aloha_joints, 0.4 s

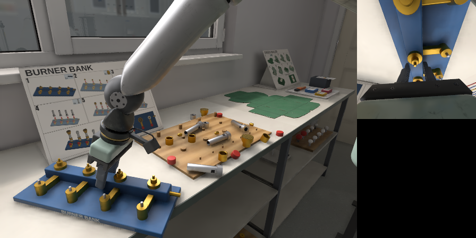R joints 22 60 -7 78 3 24 11, 653 -310 37, 25 -19 -95, 61 79 0, 34. Torso joints 543. Base. Camera 655 156 358, -35 -86 -36, -93 37 1
[0.377, 1.045, -0.114, 1.365, 0.060, 0.424, 0.187, 0.31, 0.543, 0.000, 0.000, 0.000]

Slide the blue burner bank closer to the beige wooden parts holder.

[0.336, 0.983, -0.190, 1.494, 0.105, 0.381, 0.313, 0.21, 0.544, 0.000, 0.000, 0.000]
